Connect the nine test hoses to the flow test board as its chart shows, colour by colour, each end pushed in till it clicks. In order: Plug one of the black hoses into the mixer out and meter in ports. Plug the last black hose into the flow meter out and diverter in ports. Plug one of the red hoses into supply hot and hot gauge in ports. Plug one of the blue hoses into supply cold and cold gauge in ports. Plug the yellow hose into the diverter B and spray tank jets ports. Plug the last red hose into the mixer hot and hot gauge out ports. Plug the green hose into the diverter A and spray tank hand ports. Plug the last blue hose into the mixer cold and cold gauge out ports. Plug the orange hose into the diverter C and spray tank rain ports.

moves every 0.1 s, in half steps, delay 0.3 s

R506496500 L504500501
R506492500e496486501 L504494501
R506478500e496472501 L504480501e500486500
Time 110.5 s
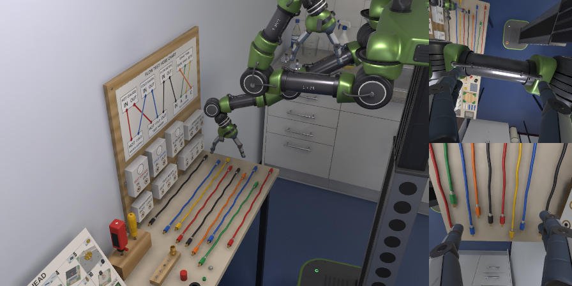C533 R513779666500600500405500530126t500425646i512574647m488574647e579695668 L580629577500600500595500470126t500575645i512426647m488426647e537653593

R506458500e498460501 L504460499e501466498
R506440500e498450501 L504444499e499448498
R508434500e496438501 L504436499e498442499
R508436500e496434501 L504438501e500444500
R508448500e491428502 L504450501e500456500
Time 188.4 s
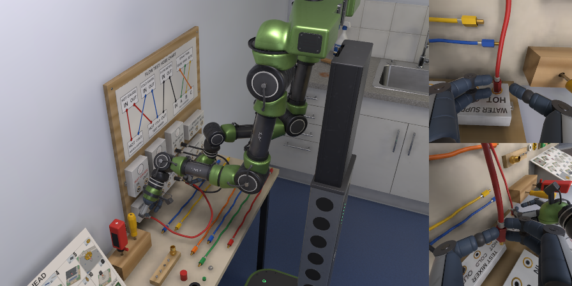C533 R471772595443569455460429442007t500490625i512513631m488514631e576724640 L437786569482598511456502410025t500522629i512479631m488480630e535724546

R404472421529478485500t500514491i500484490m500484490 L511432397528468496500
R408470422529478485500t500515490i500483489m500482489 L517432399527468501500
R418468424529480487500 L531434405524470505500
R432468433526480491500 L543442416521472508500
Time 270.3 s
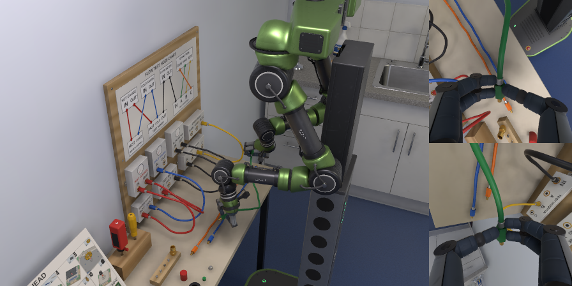C533 R539775657454573550413452489007t500490626i512513631m488514631e627714661 L511781562496590543538541417007t500510625i512487631m488486631e588711532

R477488506526476503500 L493466554534536499500
R477490506526478503500 L489460553532538503500
R477490506527478501500 L487456552531538507500
R477488506527480501500 L486450550531538509500
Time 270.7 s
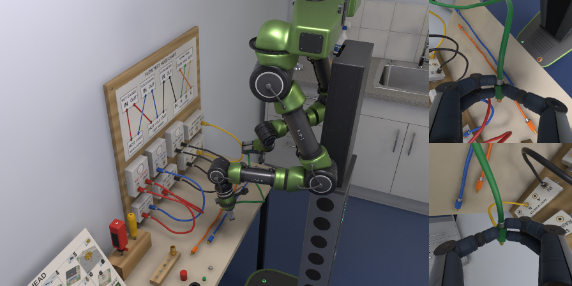C533 R535773658445565553417454470007t500490626i512513631m488514631e625714665 L511777572509580559523556420007t500510625i512487631m488486631e585713533

R480488505526480503500 L486446550528538510500
R480488505526482503500 L488442549525538513500
R480488505526482503500 L490438549525540515500
R480486505526484503500 L493436548524540517500
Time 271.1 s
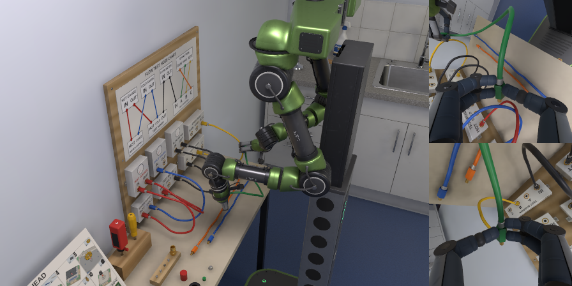C533 R531771660438556555422459453007t500490626i512513631m488514631e622715667 L509769581520570569503570428007t500510625i512487631m488486631e580716533

R482486505526486503500 L496434549522540517500
R482484505524486503500 L499432548522540519500
R482484503524486503500 L505432549519540520500
R482484503524488503500 L509430548519540520500
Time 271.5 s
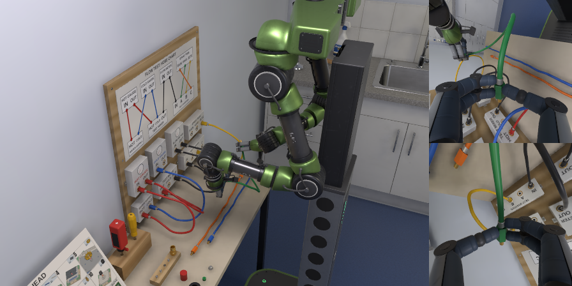C533 R528769661432547556428466440007t500490626i512513631m488514631e620715668 L508758589531563572481578440007t500510625i512487631m488486631e575718532

R482486503522488502500 L515430550517540521500
R482486503523490500500 L519428551517540521500
R482486505523490500500 L524430553517542521500
R482486505523490498500 L528428556515542521500
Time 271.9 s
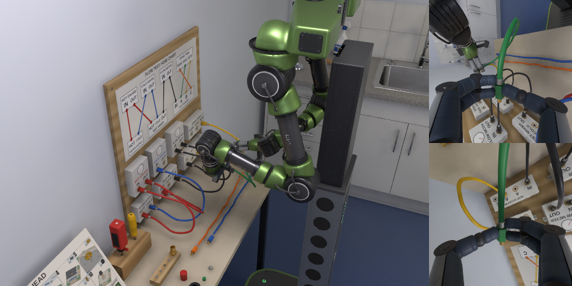C533 R524766661427538557433474431007t500490626i512513631m488514631e618716668 L509746598540559570459580456007t500510625i512487631m488486631e569719530

R482488505522492496500 L535430560514542523500
R479492507521492491500 L541430568514540523500
R482494505517494492500 L539442559512534518500t500489494i500513492m500514492
R489498503512496495500 L527462537t500487492i500514491m500515491
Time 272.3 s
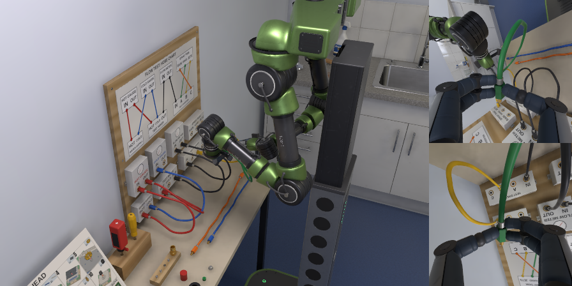C533 R521764662424532557437484424007t500490626i512513631m488514631e617717667 L514735607549560564441576474007t500510625i512487631m488486631e561721529

R496498501 Lt500485491i500516490m500517490
L503496503502502501500t500488493i500513492m500514492
Lt500490495i500512493m500513493
L501500498
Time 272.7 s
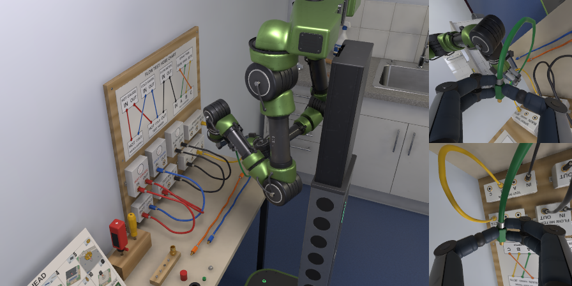C533 R519763663424530557439492422007t500490626i512513631m488514631e617717665 L519727615553561559432572487006t500510625i512487631m488486631e555723531

hold
hold
hold
hold
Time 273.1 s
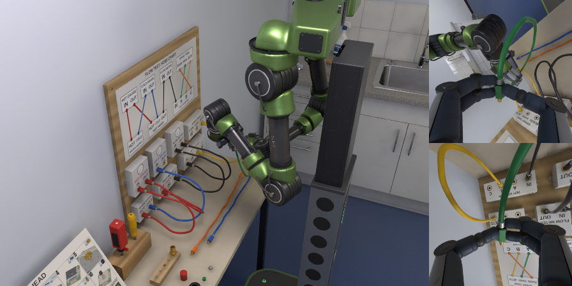C533 R519763663423530557439492421007t500490626i512513631m488514631e617717665 L519727615553560559432572488006t500510626i512487631m488486631e555723531

hold
R493504504507500491500 L520482531502512507500
R481508509511500482500 L539466567505522512500
R471518513512500472500 L549460604504524514500
R468526516509500467500 L549468620501520511500t500488493i500513492m500514492
R468536516504500464500 L542484629496510507500t500487492i500515491m500515491
R468540516500502463500 L537498633493502504500t500485490i500516490m500517489
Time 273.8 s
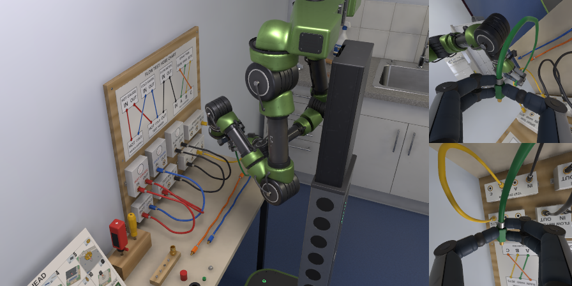C533 R517764664425532558438499421007t500490626i512513631m488514631e615718662 L522724621555562556428569494006t500510626i512487631m488486631e548724535

R469544514496502462500 L530512635489492503500t500484489i500517489m500518489
R471546515492502462500 L522522633485486502500
R470548512488500461500 L515530631483480501500
R470548510484500462500t500511493i500487492m500487492 L506536631481476501500
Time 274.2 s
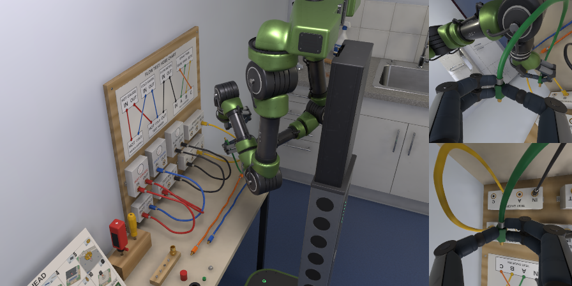C533 R512770667434545559439514422007t500490626i512513631m488514631e611721655 L529722642555566552425566496006t500510626i512487631m488486631e538724552

R469548508482500462500t500513492i500485491m500485491 L501542629478472504500
R467548507479498463500t500515490i500484490m500484490 L493548625476468505500
R465546507477496464500t500515489i500483489m500483489 L487552617475466507500
R465544505476494466500 L479552609474464509500
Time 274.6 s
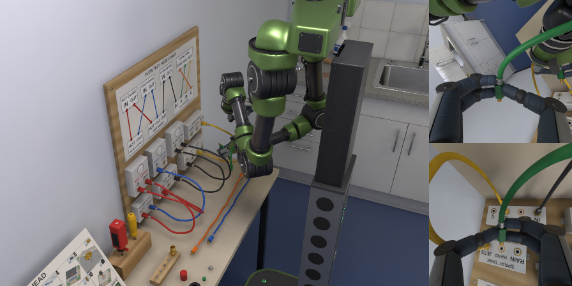C533 R507779669446563556443521421007t500490626i512513631m488514631e604723649 L531727665549571550426564482006t500510626i512487631m488486632e535720571

R463540504474494468500i500483490 L472552598471462513500
R464536502473494470500t500514491i500484490m500484490 L467550586471462515500
R462530504472492473500t500511494i500487492m500486492 L461548572470462516500
R460526503472490475500t500513492i500485491m500485491 L456546558472462517500
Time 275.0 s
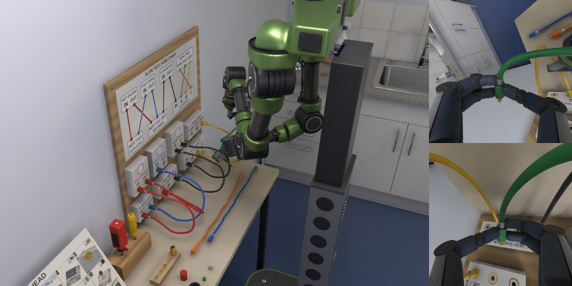C533 R501788671460579545449522417007t500490625i512513631m488514631e595724645 L529736685537580547429557459006t500510626i512487631m488486632e534712589

R458520502473488478500t500515490i500484490m500483490 L451540540472464519500
R456516502473488480500i500483489m500483489 L445536526473464521500
R458512502474488480500 L443532517473466521500
R460510503476490483500 L444530513476468520500
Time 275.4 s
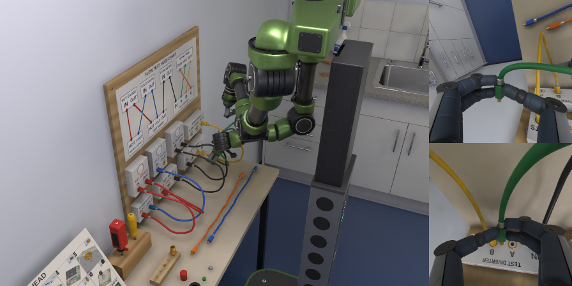C533 R495794671471591529457514411007t500490625i512513631m488514631e586724644 L522745697520590538436542436006t500510626i512488631m488486632e534702604

R466508503482492484500 L454524508479474517500
R477506500487496488500 L466516503484482512500
R486502498494498492500
hold
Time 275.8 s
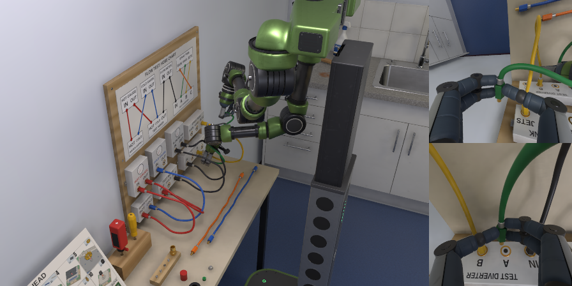C533 R488796672477597512464503407006t500490625i512513631m488514631e578724645 L513751701503596526445524420006t500510626i512488631m488486632e532690616

hold
L502498494
hold
hold
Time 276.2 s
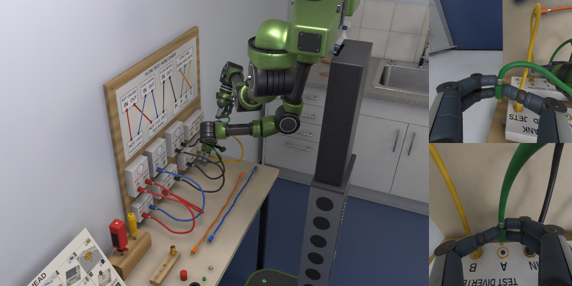C533 R486797672480598507466500406006t500490625i512513631m488514631e575724645 L509752701498598521449517416006t500510626i512488631m488486632e531686619

hold
hold
hold
hold
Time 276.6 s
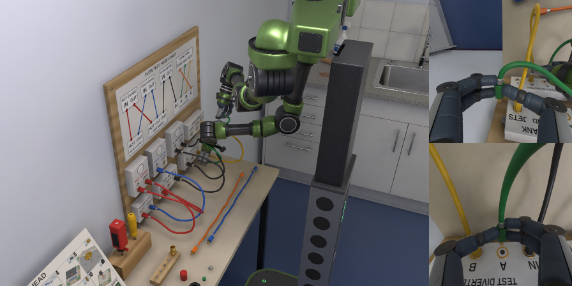C533 R486797672480598507466500406006t500490625i512513631m488514631e575724645 L509753701498598521449517416006t500510626i512488631m488486632e531686619

L496490493503498505500
L489482488505498512500
L476470481510498524500
L468460474515500534500t500485490i500515490m500517489
L461450470518500540500t500489493i500513492m500514491
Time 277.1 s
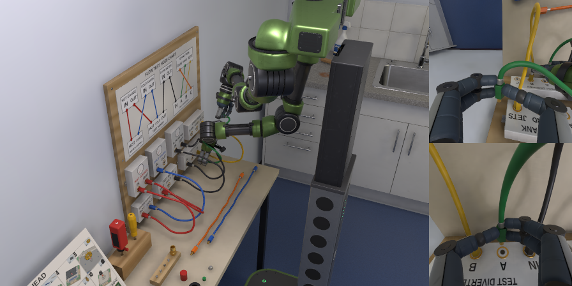C533 R486797672480598507466500406006t500490625i512513631m488514631e575724645 L508751701496597522449517416006t500510626i512487631m488486632e532688618

L458444465519500543500t500487492i500514491m500516490
L455444462518500540500t500485490i500516490m500517489
L452444457517500536500t500484489i500517489m500518488
L447446452515500529500
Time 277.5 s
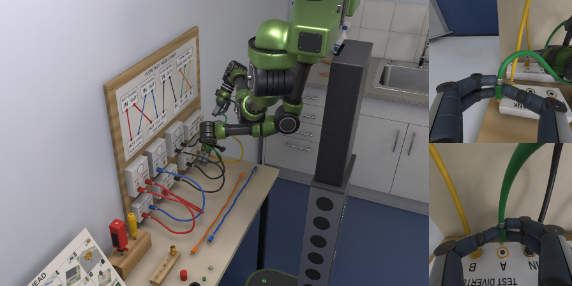C533 R486797672480598507466500406006t500490625i512513631m488514631e575724645 L502744697477592531446514417006t500510626i512487631m488486632e534698609

L445446445512498524500
L444448440509498519500
L445450437508498517500
L446454433507500512500
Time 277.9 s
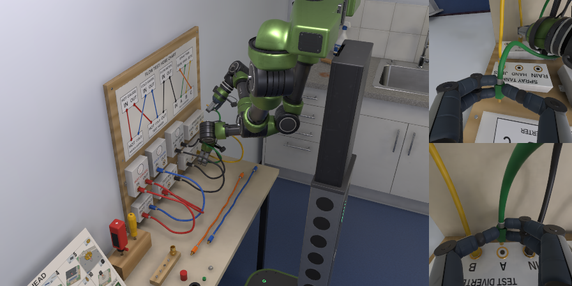C533 R486797672480598507466500406006t500490625i512513631m488514631e575724645 L493735690461583539443511418006t500510626i512487631m488486632e535706599

L448460427505500510500
L452466422t500486491i500515491m500517490
L453474416503500503500t500489494i500513493m500514492
L459480411i500512493
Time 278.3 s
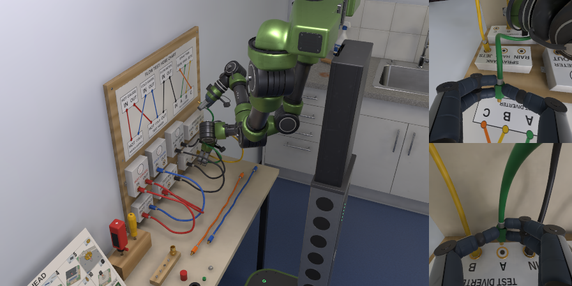C533 R486797672480598507466500406006t500490625i512513631m488514631e575724645 L484727680455578542443511419006t500510626i512487631m488486632e533711591

L464488409502500499500t500487493i500514492m500515491
L469494406502498494500t500489494i500513492m500513492
L475500405500498492500
L484506404498500491500
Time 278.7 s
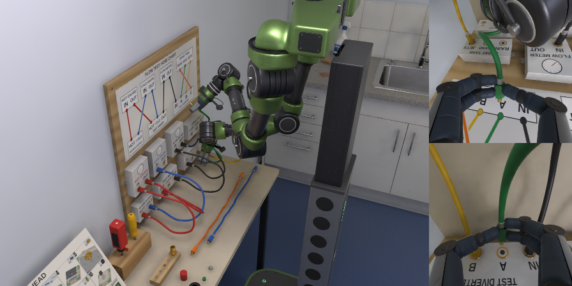C533 R486797672480598507466500406006t500490625i512513631m488514631e575724645 L476723666454577544443512419006t500510626i512487631m488487632e532716581

L495512407500500494500
L512518408
L527522412501498496500
L537524413502498499500t500488493m500514492
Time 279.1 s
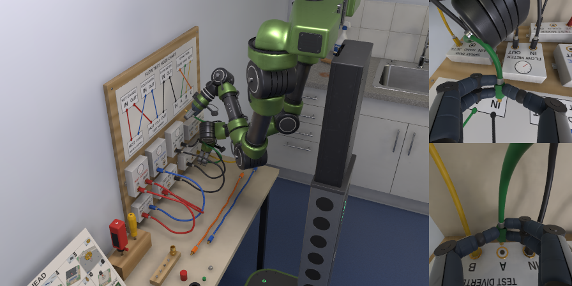C533 R486797672480598507466500406006t500490625i512513631m488514631e575724645 L473724650458579544443514419006t500510626i512487631m488487632e532720570

L543528415t500486491i500515490m500516490
L551532415503500503500t500484489i500517489m500517489
L557534416505500505500m500518489
L561538418506500508500
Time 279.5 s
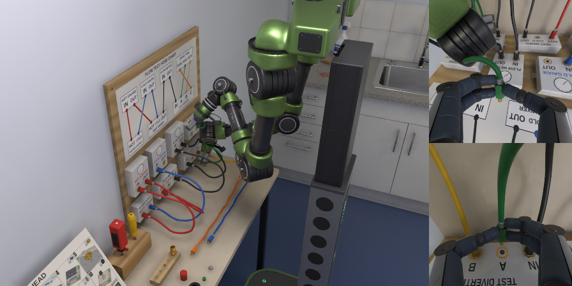C533 R486797672480598507466500406006t500490625i512513631m488514631e575724645 L478728636458579544444516419006t500510626i512487632m488487632e537724556

L562536422506500508500
L552530436506500508500
L538522453505500505500t500486491i500515490m500515490
L522514473t500487492i500514491m500515491
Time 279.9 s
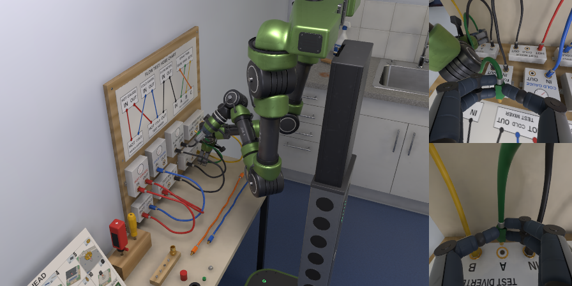C533 R486797672481598507466500406006t500490625i512513631m488514631e575724645 L487734623455576547444517419006t500510626i512487632m488487632e544724536

Lt500485490i500516490m500516490
Lt500484488i500518488m500518488
hold
hold
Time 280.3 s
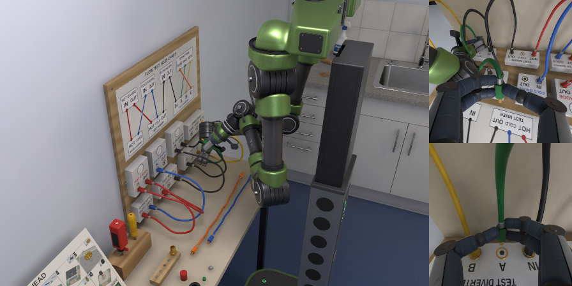C533 R486797672481598507466500406006t500490625i512513631m488514631e574723645 L492737617453574548444517419006t500510626i512487632m488487632e546723525

Lm500518489
R496496501501500498500
R481494507502498494500
R470494512
R465494513502500494500
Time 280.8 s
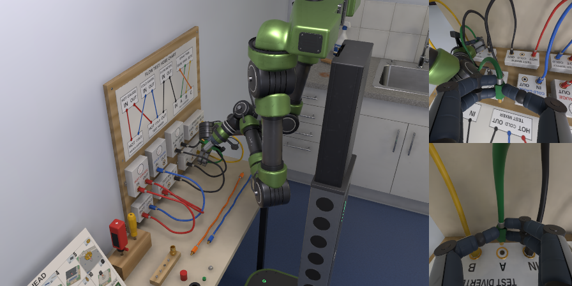C533 R486797672481598507466501406006t500490625i512513631m488514631e574723645 L492737617453574548444517419006t500510626i512487632m488487632e546723525

R470496512
R472498511
R479498509 Lt500486492i500515491m500515491
Rt500514491i500484491m500484490 Lt500489494i500513492m500513492
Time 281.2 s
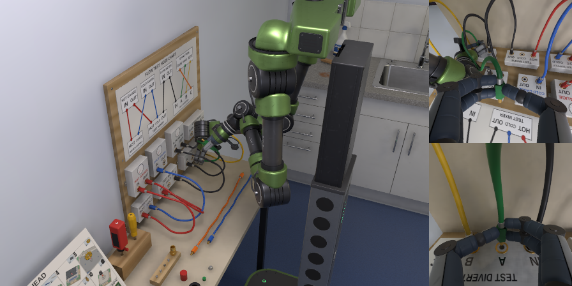C533 R481796674484598507467502406006t500490625i512513631m488514631e567722646 L492737617453574548444517419006t500510626i512487632m488487632e546723525

Rt500511493i500487492m500486492
Rt500513492i500485491m500485491
Rt500515490i500484490m500483490
Ri500483489m500483489
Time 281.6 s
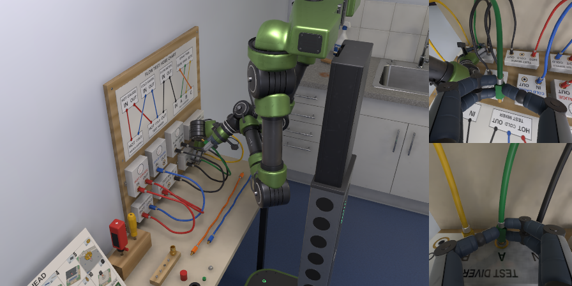C533 R478796675485599508466502406007t500490625i512513631m488514631e564721646 L492737617453574548444517419006t500510626i512487632m488487632e546723525

hold
R491496504
R481496507
R472494511
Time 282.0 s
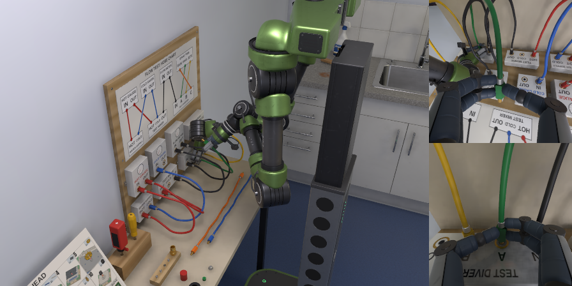C533 R478797675485599508466502406006t500490625i512513631m488514631e564721646 L492737617453574548444517419006t500510626i512487632m488487632e546723525

R469494514
R470494512
R472494511
R489494503
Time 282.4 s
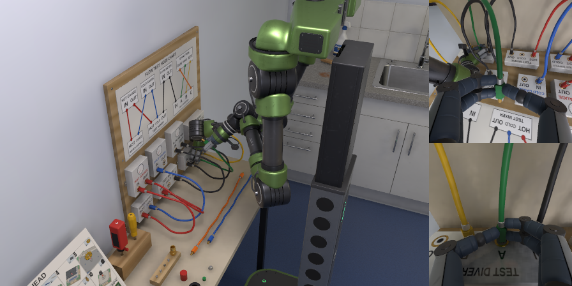C533 R477797676486599508466502406006t500490625i512513631m488514631e561721647 L492737617453574548444517419006t500510626i512487632m488487632e546723525

R503496497
R507496496
hold
R507496496
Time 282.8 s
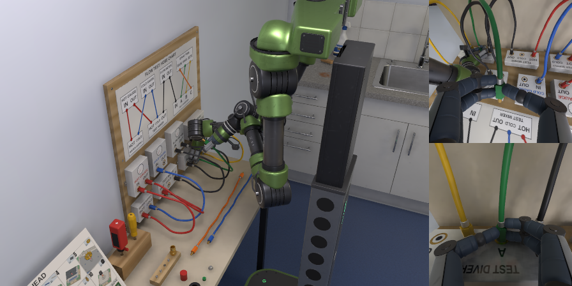C533 R476796676485599508466502406006t500490625i512513631m488514631e561721647 L492737617453574548444517419006t500510626i512487632m488487632e546723525

Rt500514491i500485491m500484490
Rt500512493i500486492m500486491
Rt500514491i500485491m500484490
R505498497t500513491m500485490
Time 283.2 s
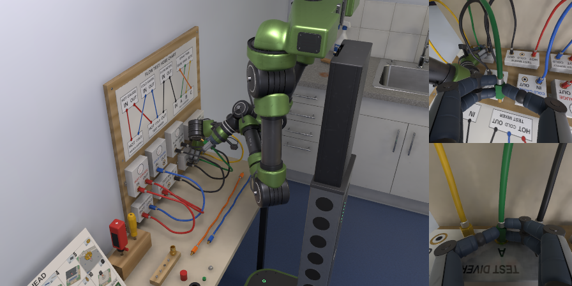C533 R476796676485599508466502406007t500490626i512513631m488514632e562721647 L491737617453574548444517419006t500510626i512487632m488487632e546723525

R502498499t500507496i500491494m500491493
Rt500496501i500501498m500501497
R502498499t500490504i500507500m500506499
R502496499t500488504i500507499m500507499
R502494499t500489503i500507500
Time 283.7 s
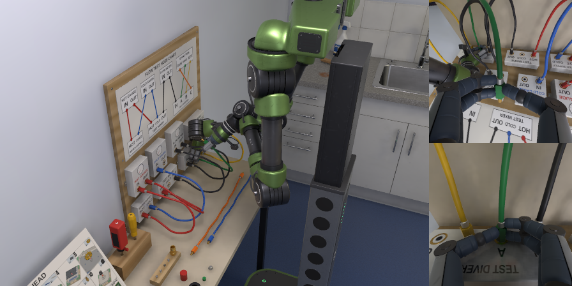C533 R476796676485599508466502406008t500489626i512514631m488514631e562721647 L492737617453574548444517419006t500510626i512487632m488487632e546722525

R505484497t500496501i500503500m500503500
R514470496 L506500502
R524454490499500502500t500502500 L516504502
R539438486498502506500i500499500m500499500 L538512507501504496500
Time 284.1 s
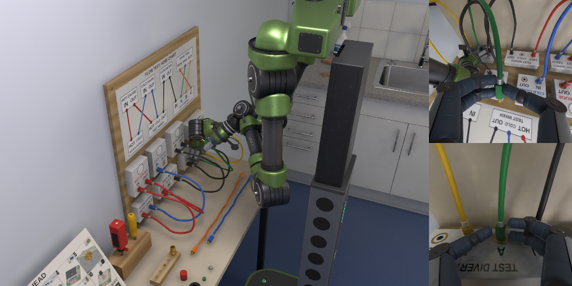C533 R476795676485599508466502406026t500477630i512521630m488520630e562721646 L492737617453574548444517419006t500510626i512487632m488487632e546723525

R553428482495504509500 L561522511504508495500
R564420479492506512500 L588534519505512489500
R573416479490508514500 L605544526504516485500
R580412483489510518500 L612550532504516478500t500488493m500514492
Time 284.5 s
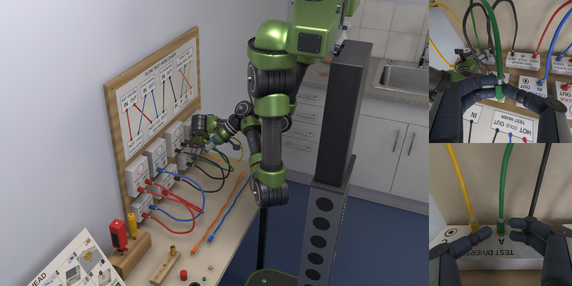C533 R481786674482598507465501406024t500479630i512520630m488520630e571723646 L496739618455574550443519420006t500510626i512487632m488487632e545722524

R588410490486510519500 L608552537501518475500t500486491i500515490m500515490
R596412498483512522500 L600550543500516471500t500484489i500516489m500517489
R604418509483512522500 L585546551499516468500i500517488m500518488
R612428522483516522500 L565538562499514468500
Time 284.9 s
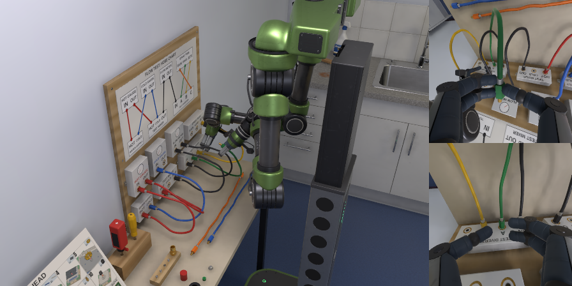C533 R493772671473596502461491408024t500479630i512520630m488520630e587724644 L514747623467577555438526426006t500510626i512487632m488487632e541722522

R616442531486518521500 L539530576498512470500
R618462540488524520500 L506520587495506474500
R613482541491526518500 L475514595494502477500
R604502538492530514500 L445512599492498485500
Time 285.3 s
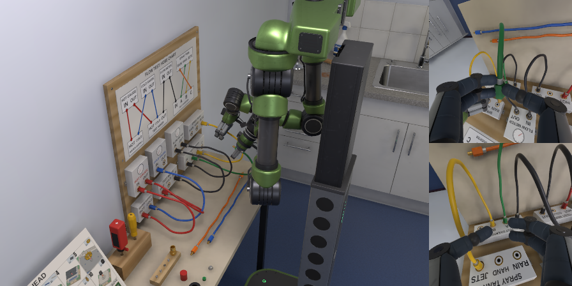C533 R511759673461592496456477413024t500479630i512520630m488520630e607722639 L526754633485582556438536431006t500510626i512487632m488487632e541724530

R589518530493530510500 L423512596488496490500
R574530519494532507500 L410512595485492496500
R560536507493530502500 L405514593484490499500
R547538497494528500500 L407516594481490501500
